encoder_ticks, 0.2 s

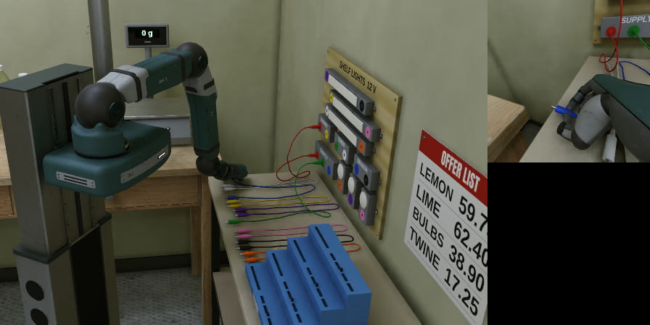R joints -81 75 98 -48 58, 123 606 -1, -43 56 -71, 79 61 0, 0, tips 18 36 106, 19 56 108, 6 45 63. Torso joints 810. Base. Camera 879 -1002 854, -37 83 -41, 91 41 2
1131,2905,3159,1497,2714,0,18,36,106,19,56,108,6,45,63,810,0,0,2048

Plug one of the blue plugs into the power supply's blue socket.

1131,2906,3158,1497,2714,0,21,59,91,24,34,92,6,44,64,810,0,0,2048
